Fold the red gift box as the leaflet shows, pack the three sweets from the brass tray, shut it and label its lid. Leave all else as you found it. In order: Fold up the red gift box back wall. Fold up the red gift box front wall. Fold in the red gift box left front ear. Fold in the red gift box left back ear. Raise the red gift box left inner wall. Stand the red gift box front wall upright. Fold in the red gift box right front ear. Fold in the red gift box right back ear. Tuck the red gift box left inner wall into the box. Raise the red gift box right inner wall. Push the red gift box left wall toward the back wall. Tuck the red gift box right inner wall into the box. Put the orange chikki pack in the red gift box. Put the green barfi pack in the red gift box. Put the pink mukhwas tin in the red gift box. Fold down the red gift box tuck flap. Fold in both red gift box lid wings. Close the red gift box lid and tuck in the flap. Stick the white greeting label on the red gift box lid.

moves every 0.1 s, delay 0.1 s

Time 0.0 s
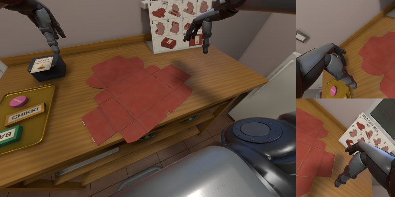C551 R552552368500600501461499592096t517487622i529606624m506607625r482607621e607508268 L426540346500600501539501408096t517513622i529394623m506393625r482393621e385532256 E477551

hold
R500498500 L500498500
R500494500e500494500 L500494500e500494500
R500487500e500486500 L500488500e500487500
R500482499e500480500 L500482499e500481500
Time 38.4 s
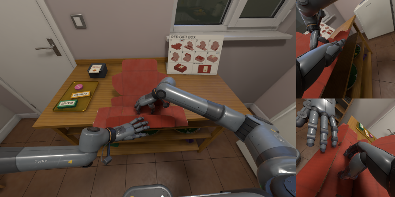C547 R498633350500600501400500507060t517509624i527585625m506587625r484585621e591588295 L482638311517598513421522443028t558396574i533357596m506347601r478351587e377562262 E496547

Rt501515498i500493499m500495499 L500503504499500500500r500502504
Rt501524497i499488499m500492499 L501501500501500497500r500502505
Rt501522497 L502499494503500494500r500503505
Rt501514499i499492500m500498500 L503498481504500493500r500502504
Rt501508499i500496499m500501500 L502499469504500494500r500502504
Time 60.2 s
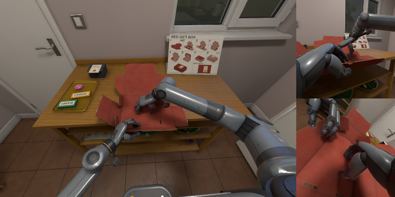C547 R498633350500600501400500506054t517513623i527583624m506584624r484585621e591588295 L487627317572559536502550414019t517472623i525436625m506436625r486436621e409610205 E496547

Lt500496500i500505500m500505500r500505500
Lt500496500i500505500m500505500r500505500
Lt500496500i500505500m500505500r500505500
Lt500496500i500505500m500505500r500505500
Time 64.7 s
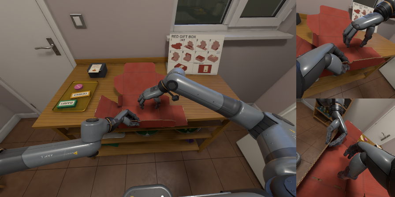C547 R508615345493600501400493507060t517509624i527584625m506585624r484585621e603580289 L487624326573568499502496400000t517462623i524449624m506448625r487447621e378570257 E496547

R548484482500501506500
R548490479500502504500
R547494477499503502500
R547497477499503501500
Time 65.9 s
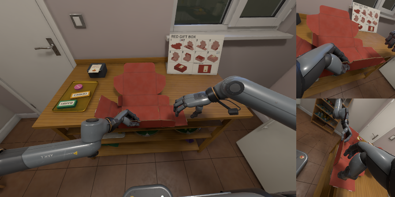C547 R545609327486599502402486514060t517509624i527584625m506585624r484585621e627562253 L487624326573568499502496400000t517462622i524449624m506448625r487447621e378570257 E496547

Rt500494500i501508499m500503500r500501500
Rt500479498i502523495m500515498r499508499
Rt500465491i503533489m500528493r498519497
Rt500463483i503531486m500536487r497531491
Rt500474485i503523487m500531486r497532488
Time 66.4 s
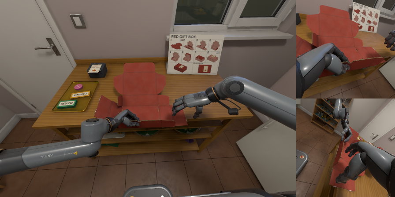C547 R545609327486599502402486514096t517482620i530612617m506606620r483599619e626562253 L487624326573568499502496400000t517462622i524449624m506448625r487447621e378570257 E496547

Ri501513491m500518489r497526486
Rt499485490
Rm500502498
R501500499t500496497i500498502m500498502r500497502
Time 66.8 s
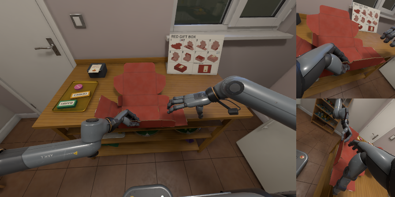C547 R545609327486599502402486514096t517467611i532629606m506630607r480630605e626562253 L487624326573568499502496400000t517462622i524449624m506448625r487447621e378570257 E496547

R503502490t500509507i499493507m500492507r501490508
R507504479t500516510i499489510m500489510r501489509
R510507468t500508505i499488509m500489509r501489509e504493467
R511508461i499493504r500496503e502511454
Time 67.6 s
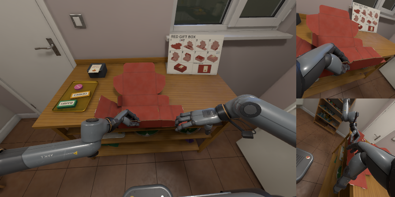C547 R550619309485599502402485514096t517476617i530614619m506615620r481614616e627564235 L487624326573568499503496400000t517462623i524449624m506448624r487447621e378570257 E496547

R493524538500497500500t500504501
R494511548500494500500t500504502i500497501m500499501
R489502551500493500500t500502501i500499500m500500501
R480500549500494500500
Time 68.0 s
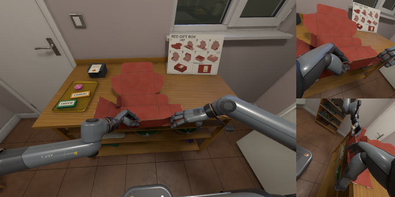C547 R547627326485599500401486508096t517480618i530612620m506614621r481614617e623574255 L487624326573568499503496400000t517462623i524449624m506449624r487450620e378570257 E496547

R470500541501495499500 Lt505465481i498522488r500500501
R460499529501497499500i500501500 Lm500510494r500502500
R457499511501498500500m500500499r500501499
R461499492
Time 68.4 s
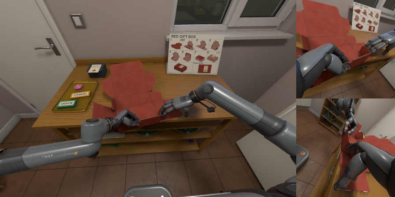C547 R533627341486599499401487501096t517480618i529609621m506613622r481614617e613583272 L487625326573568499503495400000t518463623i524449624m506449624r487451620e378570256 E496547

R470499480i501505498 L501501500499501500500
R483499477 Li498521489r500503498
R492499483i500504498
R496500492
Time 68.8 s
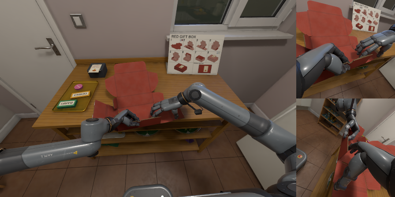C547 R522627334486599500401486500096t517480618i530612620m506614620r481614617e613585271 L487624326573568498502495400000t517463623i524450624m506449624r487450620e378570257 E496547

hold
R499500499i501505497 Li498519490
hold
R500498500i501506497
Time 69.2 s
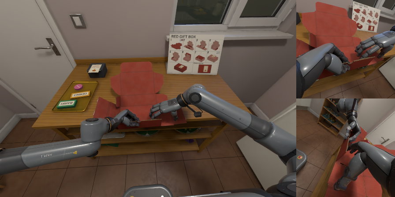C547 R522627333486599500401486501096t517480618i530611620m506614620r481614617e613585271 L487624325573568498502495400000t517463623i524450624m506449624r487449620e378570257 E496547

R500489507
R503479516500500502500i501506497
R514472523500500504500i500503499
R526471525500501507500i500499501
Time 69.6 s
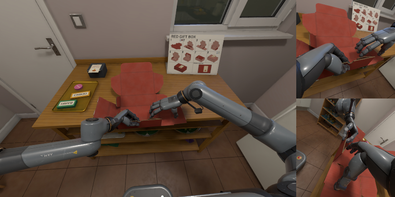C547 R523621338484599500401484501096t517480618i530617617m506614620r481614617e613583274 L487624326573568498502495400000t517463623i524450624m506449624r487449620e378570257 E496547

R540484521500504511500i500497502
R546499515499508513500i500496502
R537503512494510511500
R522502511490510509500
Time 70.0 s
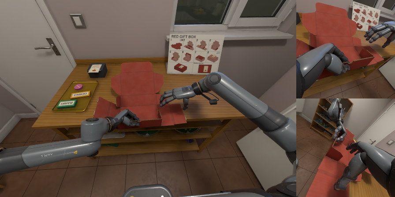C547 R539615346468595501406468509096t517480618i530614619m506614620r481614617e616583267 L487624326573568498502495400000t517463623i524450624m506449624r487449620e378570257 E496547

R509501510487510507500
R503500509485509505500
R502499508484509504500
R502499508485509504500
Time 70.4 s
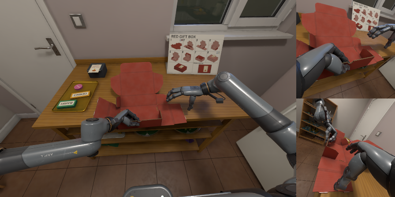C547 R543615349458590487412463529096t517480618i530613619m506614620r481614617e615584268 L487624326573568498502495400000t517463623i524450624m506449624r487449620e378570257 E496547

R501499508485509505500e498498505
R501499508485509505500
R502499508485509505500
R502499508485509505500
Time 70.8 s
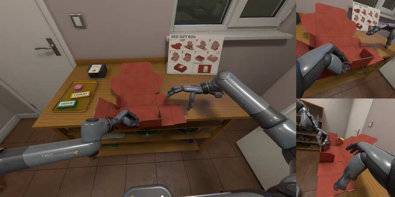C547 R544614352448581474420466550096t517480618i530613619m506614620r481614617e613584271 L487625326573568498502495400000t517463623i524450624m506449624r487449620e378570257 E496547

R502499508485509505500 Lt505465482m500509495r500506497
R501500508485510505500
R501500507485510505500
R502499507485509505500
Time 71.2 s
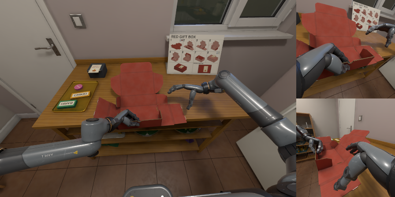C547 R544613355438569464431473568096t517480618i530613619m506614620r481614617e613585272 L487625326573568498502495400000t517463623i524450624m506449624r487450620e378570257 E496547

R502499507485509505500
R501500507486509505500
R501500507486509505500
R502500507485509505500
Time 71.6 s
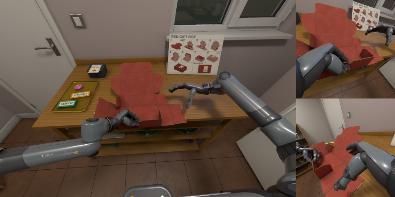C547 R544613358427555459443485581096t517480618i530613619m506614620r481614617e612585272 L487625326573568498502495400000t517463623i524450624m506449624r487450620e378570257 E496547

R502499507485509505500e503496500
R502499506485509504500
R502500506485509504500
R501500506485509505500
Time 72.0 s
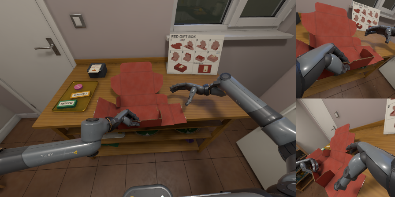C547 R545611361418540459456502590096t517480618i530613619m506614620r481614617e613583272 L487624326574568498502495400000t517463623i524450624m506449624r487450620e378570257 E496547

R501500507485509505500
R501500506485509505500
R501499506485510505500
R501499505485509505500
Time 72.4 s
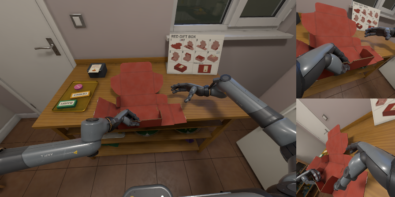C547 R545611364410524464468520593096t517480618i530613619m506614620r481614617e614583271 L487624326574568498502495400000t517463623i524450624m506449624r487450620e378570257 E496547

R502500505485509505500
R501500506485509505500
R498501508484508504500
R495503510483506502500
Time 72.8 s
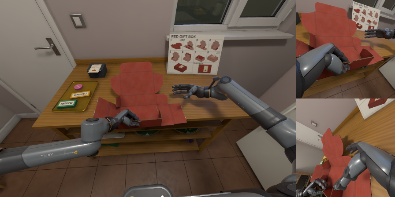C547 R545610366404509473478539589096t517480618i530613619m506614620r481614617e615581271 L487624326573568498502495400000t517463623i524450624m506449624r487450620e378570257 E496547

R492506512483503500500
R490507514483501499500e492492521
R488508515482500498500
R488507514483500497500
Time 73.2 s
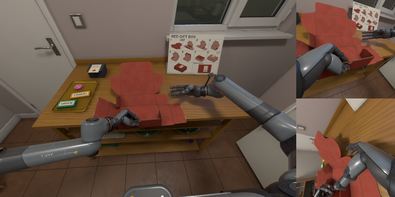C547 R542612372403501475481562577096t517480618i530613619m506614620r481614617e611578279 L487624326573568498502495400000t517463623i524450624m506449624r487450620e378570257 E496547

R491506511487500498500
R494504507491500499500
R497502504495500499500
hold
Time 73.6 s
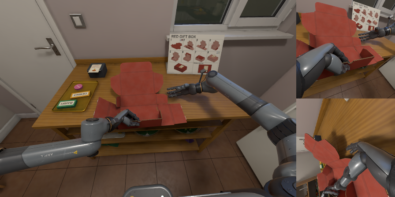C547 R538614376403499475483575564096t517480618i530613619m506614620r481614617e608578285 L487624326573568498502495400000t517463623i524450624m506449624r487450620e378570257 E496547

hold
R498500500
R489500500499500500500
R476500500498499500500
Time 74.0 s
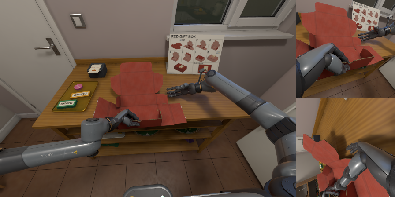C547 R537614376403499475483576563096t517480618i530613619m506614620r481614617e607578285 L487624326573568498502495400000t517463623i524450624m506449624r487450620e378570257 E496547

R463500498
R455499496
R456498494e494500506
R465499493502500500500e496499504
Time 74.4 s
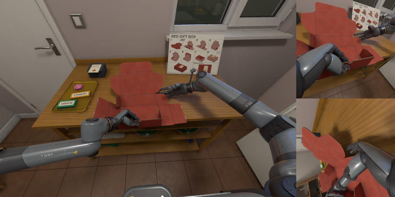C547 R521614375403499474482576562096t517480618i530613619m506614620r481614617e604579288 L487624326574568498502495400000t517463623i524449624m506449624r487450620e378570257 E496547

R480499491505500501500r500500501
R492499489507500501500
R498498490509501501500
R499499489509500502500
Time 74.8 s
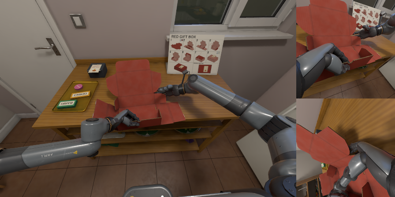C547 R513613371403501474482571568096t517480618i530613619m506614620r481614617e606580286 L487624326574568498502495400000t517463623i524449624m506449624r487451619e378570257 E496547

R499499489508500502500
R498499490508500501500
R499500490508500501500
R499501491508500502500 Lt504465482m500508496r500505497
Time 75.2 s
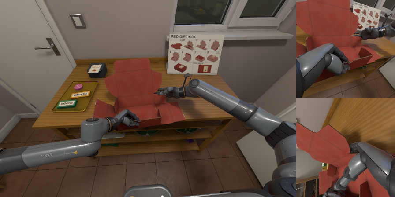C547 R513613367403503474481560577096t517480618i530613619m506614620r481614618e609581281 L487624326574568498503495400000t517463623i524449624m506449624r487451619e378570257 E496547

R499502492509500502500
R499503491509500501500
R499504491508500501500r500499499
R499504492508500501500
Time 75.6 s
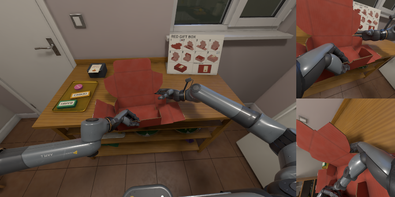C547 R513614363403505475481549585096t517480618i530613619m506614620r481614618e610584277 L487624326574568498503495400000t517463623i524449624m506449624r487451619e378570257 E496547

R499505492508500502500
R499504492508500502500r500501500
R499504492508500501500
R500504493508500501500
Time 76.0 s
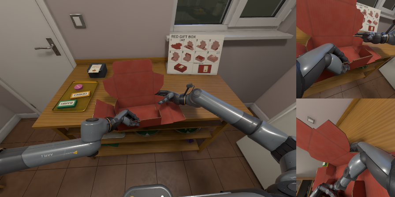C547 R513616359403507476480537591096t517480618i530613619m506614620r481614617e611588272 L487624326574568498503495400000t517463623i524449624m506449624r487451619e378570257 E496547

R500504494507500501500
R500505494507500501500
R500505495507500502500
R499504495507500502500e497509492
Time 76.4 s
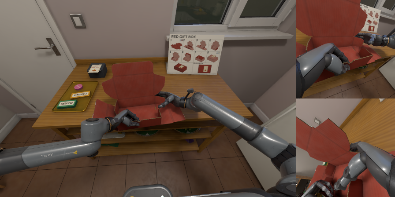C547 R513617357403509477480526594096t517480618i530613619m506614620r481614617e610593268 L487624326574568498503495400000t517463623i524449624m506449624r487451619e378570257 E496547

R499504494507500501500
R500505494506500501500
R500505495505500501500
R500505496504500501500
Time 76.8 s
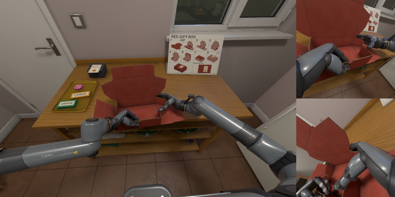C547 R513619354403511478480516597096t517480618i530613619m506614620r481614617e609596264 L487624326574568498503495400000t517463623i524449624m506449624r487451619e378570257 E496547

R500505497503500501500
R500506496502500501500
Rr500499501
hold
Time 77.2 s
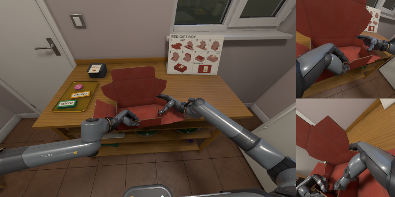C547 R513621353403511479480510597096t518481618i530614619m506614620r481615616e607598262 L487624326574568498503495400000t517463623i524449624m506449624r487451619e378570257 E496547

hold
Rt499499500r500498501 Lt501481493i499510495m500504498r500502499
Lt500499500i500501500m500501500r500501500
Rt498499500i500499501r500497501 Lt500501500i500499500m500499500r500499500
Lt500501500i500498500m500498500r500498500
Ri500498501 Lt500501499i500498500m500497500r500497500
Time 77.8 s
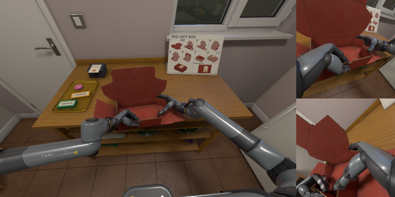C547 R513621353403511479480510597096t518479618i530614619m506614620r481615617e607598262 L487625326573568498502495400001t517465624i524448624m506449624r487450619e378570257 E496547

Rr500497501 Lt500501499i500497500m500497500r500497500
Rt498501500 Lt500507499i501490500m500490500r499491501
Ri500499500 Lt500514500i501485500m500486500r499488501
Rt497501500i500500499 Lt500517500i502483500m500483500r499484501
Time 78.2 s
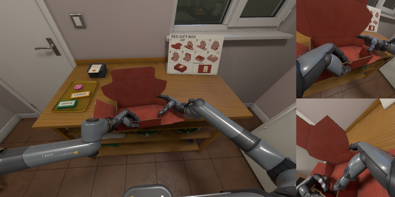C547 R513621353403511478480510597096t518479618i530612620m506614620r481613617e607598262 L487625326573568498503494400012t517470623i525442624m506441624r487443620e378570257 E496547

R500502500500500500500i500501499 L500500500t500509500r499486501
Rt497502500 Lt500501500
Ri500501500
Rr500499501
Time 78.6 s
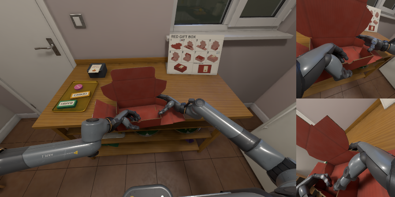C547 R513621353403511479480510597096t518480618i530613619m506614620r481613617e607598262 L487625326573568498503495400036t517480623i526427624m506427624r485427621e378570257 E496547

hold
hold
Rr500499500
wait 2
Rt496500500
hold
L500499499
hold
L500500499
Rt496501500
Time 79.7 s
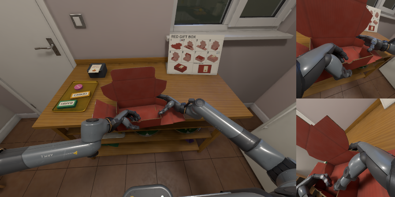C547 R513621353403511479480510597096t517480618i530613619m506614620r481614617e608598262 L487625325573568498503495400036t517480623i526427624m506427624r485427621e378570257 E496547

hold
Le500496503
Le500489508
Le500483512
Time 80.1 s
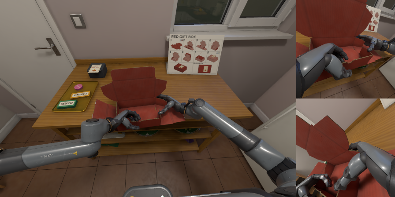C547 R513621353403511479480510597096t517480618i530613619m506614620r481614617e608598262 L487625325573568498503495400036t517480623i526427624m506427624r485427621e378568258 E496547

Le501482513
Le501481513
Rt497501500 L499500501e502481513
Le503481513
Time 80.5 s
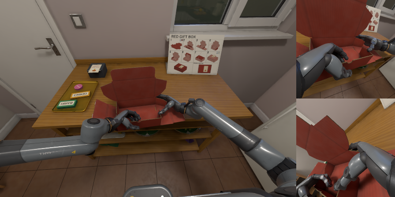C547 R513621353403511479480510597096t517480618i530613619m506614620r481614617e608598262 L487625325573568498503495400036t517480623i526427624m506427624r485427621e378560264 E496547

Rr500500499 Le504480514
Rr500500499 Le505480514
Le505481513
Rr500500501
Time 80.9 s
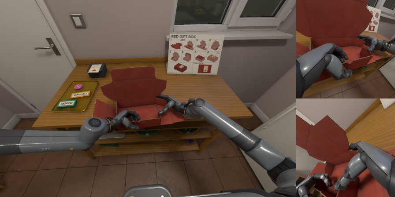C547 R513621353403511478480510597096t517480618i530613619m506614620r481614616e608598262 L487625325573568498502495400036t517480623i526427624m506427624r485427621e380552270 E496547

Rt496501500
hold
hold
R500502501r500499500 L500487501502501503500
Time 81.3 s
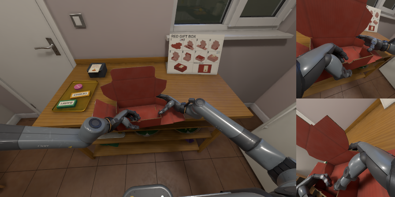C547 R513620353403511478480511597096t517480618i530613619m506614620r481615617e608598262 L487624325573568498502495400036t517480623i526427624m506427624r485427621e381550270 E496547

R500502502 L500474501503503506500e498479496
R500502502 L497467500505507508500e496472490
L492467501506511510500t500504500i500496500m500496500r500496500e498466488
L486475503506514509500t500508500i501492500m500492500r499492500
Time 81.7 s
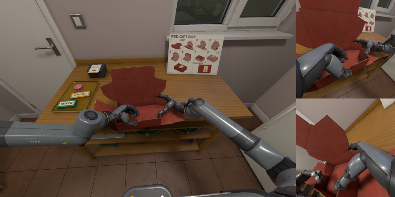C547 R513621353403511478479511597096t517480618i530613619m506614620r481614617e607598262 L485612326564576497493502400037t517480623i526426624m506426624r485426621e380539267 E496547

L482484503505516507500
L479488503505516507500
L479489504506516507500
L480489504506516507500r500499500
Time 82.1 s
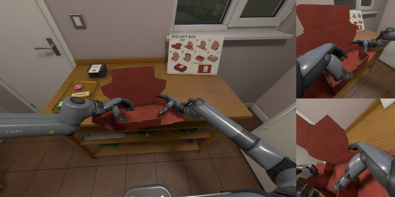C547 R513621353403511478479511597096t517480618i530613619m506614620r481614617e607598262 L476606326554584489468508406051t517487623i527419624m506419624r484419621e379529260 E496547

L480489503505516507500
L480489503505516507500e503486493
Rt496502500 L480489503505516507500e499496492
L479491503505516507500e497500492
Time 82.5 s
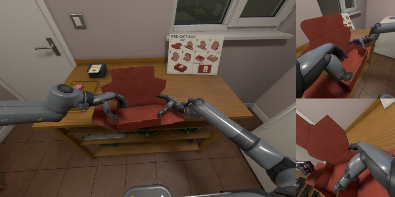C547 R513621353403511478479511597096t517480618i530613619m506614620r481614617e607598262 L467601327541590485445511417052t517488623i527419624m506419624r484419621e380522256 E496547

L478490503506516506500e496504491
Rt496502501 L473492500508515504500e492511482
L466494497510513501500e490515474
R500501501 L460497495512510496500
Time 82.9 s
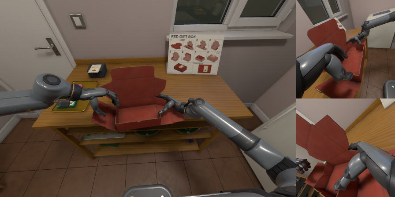C547 R513621353403511478479511597096t517479618i530613619m506614620r481614617e607598262 L454598327532594489428517433052t517488623i527419624m506419624r484419621e377527248 E496547

L458500493513508492500
Rr500500501 L458502492514508491500
Rt496503501 L458502493514507491500
L458502494514507491500
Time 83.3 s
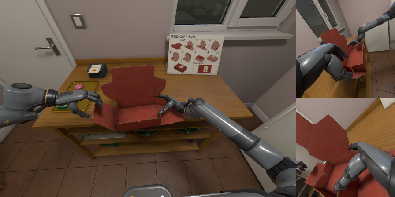C547 R513621353403511478479511597096t517479618i530613619m506614620r481614618e607598262 L436598325544590503424539448052t517488623i527419624m506419624r484419621e375530236 E496547

L458504495515507491500
Rt496504500r500499500 L462509497514507491500
L469517500513507491500
L484533507511507491500
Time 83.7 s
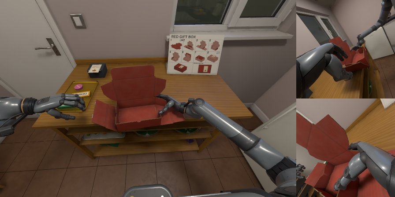C547 R513621353403511478479511597096t517481618i530613619m506614620r481614618e607598263 L420601324558580516427560467052t517488623i527419624m506419624r484419621e375531238 E496547

Rr500499500 L497545512509506491500e499522546
L503542512507505493500
Rt499501501i500498501 L504530508505503496500
Rt500504502i500496502m500499501 L503515503503502498500
